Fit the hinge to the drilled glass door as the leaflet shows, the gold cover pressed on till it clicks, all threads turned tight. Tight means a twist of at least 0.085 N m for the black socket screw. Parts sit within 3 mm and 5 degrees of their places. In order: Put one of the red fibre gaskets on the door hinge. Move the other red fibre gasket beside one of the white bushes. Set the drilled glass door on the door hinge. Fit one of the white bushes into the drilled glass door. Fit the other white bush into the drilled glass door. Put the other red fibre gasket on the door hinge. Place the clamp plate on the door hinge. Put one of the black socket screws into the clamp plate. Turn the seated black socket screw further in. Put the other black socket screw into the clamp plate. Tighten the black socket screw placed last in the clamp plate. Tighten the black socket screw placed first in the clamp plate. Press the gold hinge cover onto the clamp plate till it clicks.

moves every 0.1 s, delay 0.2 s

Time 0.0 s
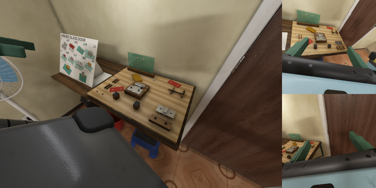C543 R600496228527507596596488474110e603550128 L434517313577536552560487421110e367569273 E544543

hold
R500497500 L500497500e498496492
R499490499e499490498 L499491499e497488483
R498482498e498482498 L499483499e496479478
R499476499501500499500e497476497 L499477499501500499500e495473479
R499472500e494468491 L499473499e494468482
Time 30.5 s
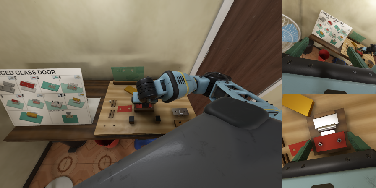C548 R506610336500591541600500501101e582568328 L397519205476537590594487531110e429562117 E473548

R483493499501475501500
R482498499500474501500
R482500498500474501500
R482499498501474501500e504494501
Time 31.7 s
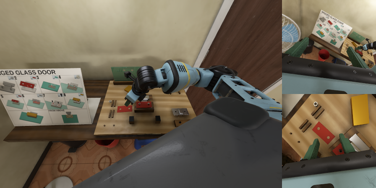C548 R485603334461590521548501588057e583562330 L397519205476537590594487531110e429562117 E473548

R485501496500475501500
R486502497501478501500
R490506498501483501500
R494508499500489501500
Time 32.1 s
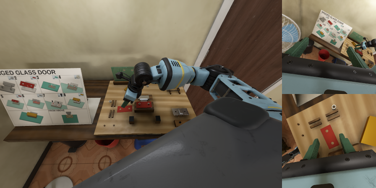C548 R478604333455589505512501599057e580562331 L397519205476537590594487531110e429562117 E473548

R497506499
R499502499500499500500
hold
hold
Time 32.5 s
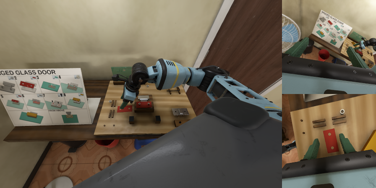C548 R475606332453588497494500600057e578564331 L397519205476537590594487531110e429562117 E473548

R501510501e501500500
R501520501500499500500
R501524500
R500524500
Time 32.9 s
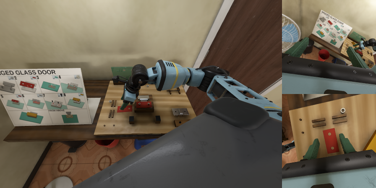C548 R475609332454589497494500600057e578563331 L397519205476537590594487531110e429562117 E473548

R500521500
R500515500
R500508499
R500502500
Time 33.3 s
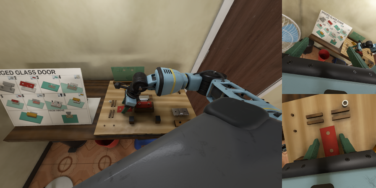C548 R475619332454589496493500600057e578568330 L397518205476537590594487531110e429562117 E473548

hold
R500502500500500500483
hold
hold
hold
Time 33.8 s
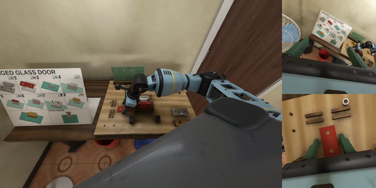C548 R475619332453588497493500600056e578569329 L397519205476537590594487531110e429562117 E473548

hold
hold
R499492502
R497484506
R488485519
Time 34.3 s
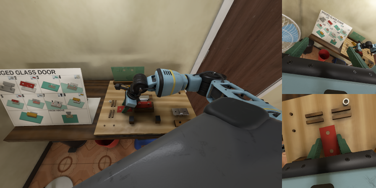C548 R475619332453588497493500600044e578569329 L397519205476537590594487531110e429562117 E473548

R479494533
R474499541
R474500543
R475500541
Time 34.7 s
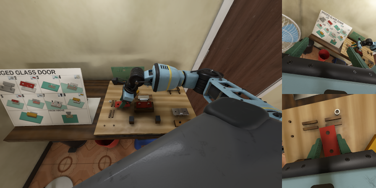C548 R470615340454588496493500600044e572567331 L397518205476537590594487531110e429562117 E473548

R478501538
R485507525
R492511513
R498508505
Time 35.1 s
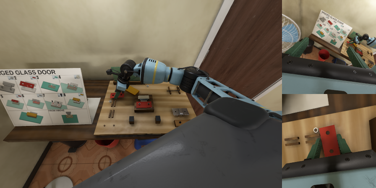C548 R460615358454589496492501600044e558566332 L397518205476537590594487531110e429562117 E473548

R500503501
hold
hold
hold
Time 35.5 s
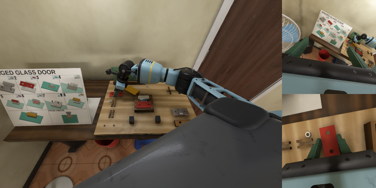C548 R458618361453588497493500600044e554567331 L397518205476537590594487531110e429562117 E473548

R500501500
R500502500
R500503500
R500504500
R500504500
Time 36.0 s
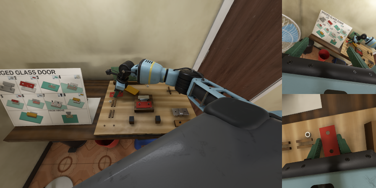C548 R458618361453588496493500600044e554567331 L397519205476537590594487531110e429562117 E473548

R500504500
hold
R500500500
hold
hold
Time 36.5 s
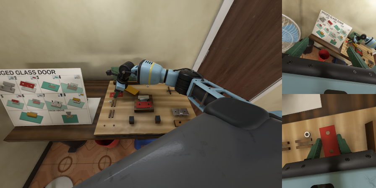C548 R458619361453588497493500600044e554568331 L397519205476537590594487531110e429562117 E473548

hold
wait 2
R500500500500500500514
hold
hold
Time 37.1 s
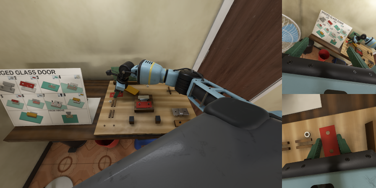C548 R458619361453588497493500600044e554567331 L397518205476537590594487531110e429562117 E473548

hold
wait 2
R500491500
R501480502500500500482
R507469507
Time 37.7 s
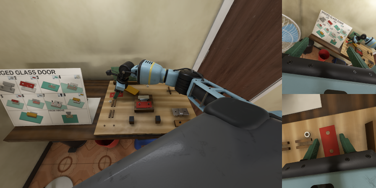C548 R458619361453588497493500600058e554567331 L397519205476537590594487531110e429562117 E473548

R513465513500501500500
R518461519500502501500
R521462522500502501500
R522462523500502501500
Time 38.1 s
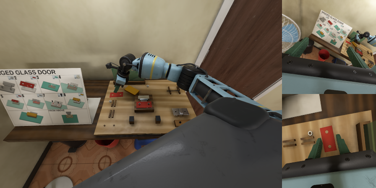C548 R461607364453588497494500600040e557562333 L397519205476537590594487531110e429562117 E473548

R522462523500502501500
R522462523500502501500
R521464523500502501500
R518470527
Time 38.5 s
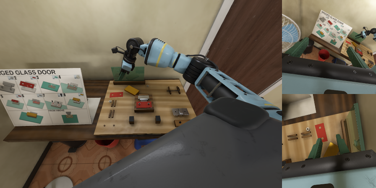C548 R470591373452587499497500600040e562554334 L397519205476537590594487531110e429562117 E473548

R514478529500501501500
R507491526
R503500520
R500503511
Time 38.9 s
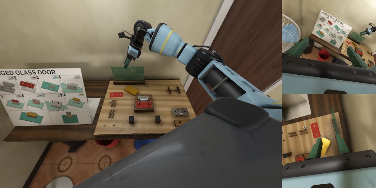C548 R478577385450587499499500600040e562547335 L397519205476537590594487531110e429562117 E473548

hold
R500500500
hold
R500502500
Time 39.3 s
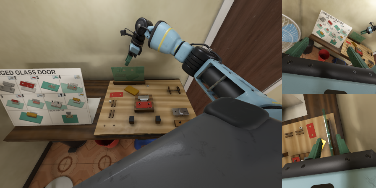C548 R479577390450586499499500600040e558546335 L397519205476537590594487531110e429562117 E473548

R499509499
R499518498
R499524498
R500526500
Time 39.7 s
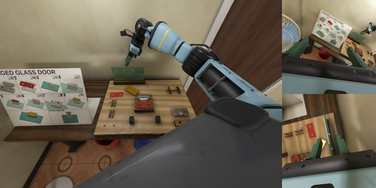C548 R479579390450587500499500600040e559547335 L397519205476537590594487531110e429562117 E473548

R500524500
R500519500
R500510500
R500503500
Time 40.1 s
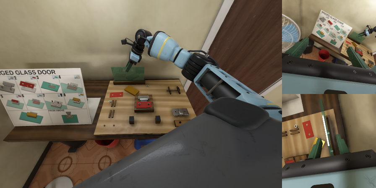C548 R479590389450587500499500600040e560552335 L397519205476537590594487531110e429562117 E473548

hold
R500500500500500500460
hold
hold
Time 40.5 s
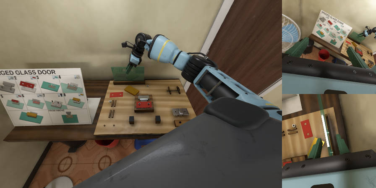C548 R479592389450587500499500600040e560554334 L397519205476537590594487531110e429562117 E473548

R500500500
hold
hold
hold
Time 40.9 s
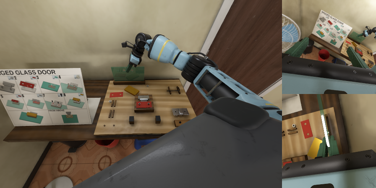C548 R479592389450587500499500600008e560554334 L397519205476537590594487531110e429562117 E473548

hold
R500489500 L502503511498505500460e483500504
R500477500499501500500 L505506524496510500460e471496506
R501462498498501501500 L507510536495516501460
R504457493496501502500 L509514544494520501460
R510469487490503503500 L512516548493522500463
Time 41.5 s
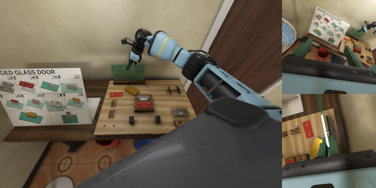C548 R479586389450587499500501600008e560551334 L398520212485540590597488521085e423561118 E473548

R515485481485505504500 L515517550493523499500
R517497479483505505500 L517518550494522498500
R518500479483505506500 L519519548496522497500
R518501477482505506500 L523521545497521495500
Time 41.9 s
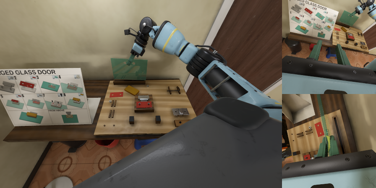C548 R484576383446583488505517598008e564548335 L404527233515549586599488489040e403551126 E473548

R517502477482506505500 L526522542498519492500
R517502478482506505500 L529522539500518490500
R517501479482505505500 L532522537501517489500
R517501479482505506500 L535521535501514487500
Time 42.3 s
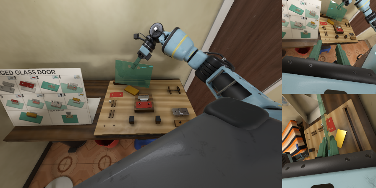C548 R491577373437573473510543590008e575554333 L415536253545550574589478460040e385543141 E473548

R517501478482505506500 L537521534501512486500
R517501478482505505500 L539520531501511484500
R517501479482505505500 L541519529501509482500
R517501480482505506500 L541517528501506481500
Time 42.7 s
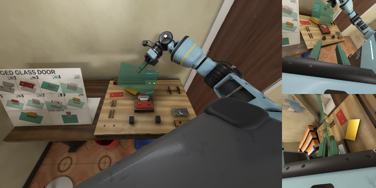C548 R498578364429558460512565575008e586560329 L431546268569538561572463442040e374541159 E473548

R517501480482505505500 L542517528500504480500e487510550
R517500480482506505500 L542516528498502479500
R518500479482506506500 L543515527497500478500
R518501480482505506500e527503483 L544515526495497477500
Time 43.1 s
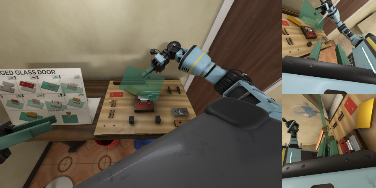C548 R505579355422541454512583554008e597565324 L449553281583515554552444435040e366544181 E473548

R517500481482504505500 L543515526493494477500
R517500481482505505500 L542516525490492477500
R517500481482505505500 L541518524487491478500
R516500483484504505500 L540519521485489481500
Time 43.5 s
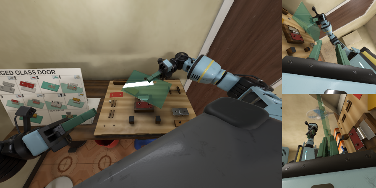C548 R512579347415522452508595530008e609567316 L468560292582492557532424444040e368563203 E473548

R514500485485504505500 L538521518483488483500
R511500487487503504500 L536523515480489485500e548555518
R509499490490502503500 L535525513479489487500e550547516
R505499494494501503500 L536525513479490488500e552539517
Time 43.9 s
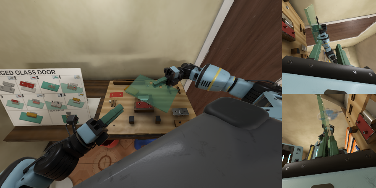C548 R519580340410505456503600507008e618566308 L486569301569486571515407468040e384591217 E473548

L534521514482492490500e549530516
L526515516488495494500e538518516
L516506515494497498500
L507502509
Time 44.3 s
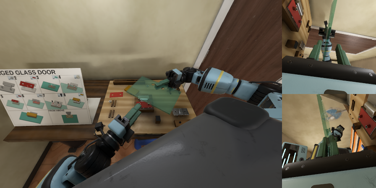C548 R520580338410500457500600501008e621566305 L501579307558498582501400497040e406609224 E473548

hold
hold
hold
L504498506501500500500
L508496513
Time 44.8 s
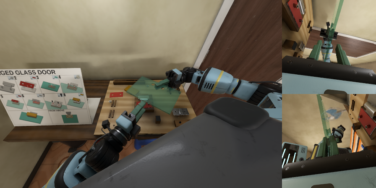C548 R520580338410501457500600501008e621566305 L504580310556500583500400500040e412611228 E473548

L511497517
L512499518
L511500516
L508499512
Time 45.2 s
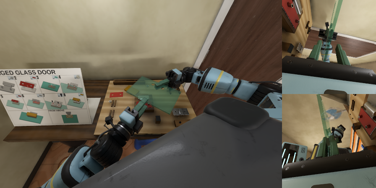C548 R520580338410501457500600501008e621566305 L507579315556499583500400499040e416610232 E473548

L504499506
hold
L500500500
L500500500500500500460
